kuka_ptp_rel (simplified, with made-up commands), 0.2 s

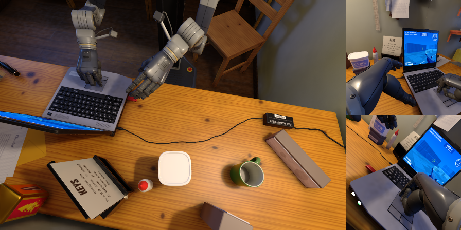R joints 72 33 -78 114 28 -62 10, 515 -213 49, 30 6 -95, 93 19 31, 0, tips 21 44 81, 17 47 124, 6 44 74, -10 40 66, -22 38 60. L joints -17 29 5 104 26 -71 25, 543 -32 161, 14 -72 -68, -96 6 -26, 96, tips 15 12 123, 21 -106 124, 4 -106 125, -12 -107 121, -28 -105 102. Torso joints 446. Base. Camera 854 127 631, -39 -2 -92, -14 99 3

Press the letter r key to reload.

R: PTP_REL {A1 -8.68, A2 5.02, A3 4.94, A4 -7.15, A5 1.26, A6 2.17, A7 2.64}
L: PTP_REL {A1 0.00, A2 0.09, A3 0.00, A4 0.05, A5 -0.02, A6 -0.12, A7 0.06}
